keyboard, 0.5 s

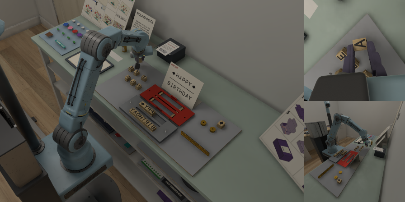R -76 1022 1234, -7 94 34, 98 -1 21, 22. Camera 1087, 0 74 67, 100 0 0

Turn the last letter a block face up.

> f21 i4 j1 x11
